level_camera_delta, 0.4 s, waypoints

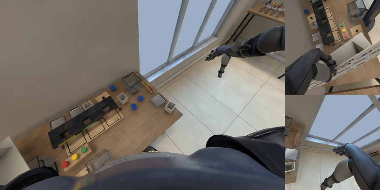R 358 375 399, 0 100 0, -16 0 99, 96, tips 15 -12 123, 21 106 124, 4 106 125, -13 107 122, -28 104 102. L -660 388 -48, -28 81 -51, -48 -58 -65, 0, tips 16 -40 123, 24 -52 124, 8 -52 124, -9 -41 58, -20 -38 54. Base. Camera 1595, 0 85 52, 100 0 0

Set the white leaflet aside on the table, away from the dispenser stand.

R501500500t500500500 L418523465497523510500t505466480i495516492m497516491r500500499l500500500 B500500500
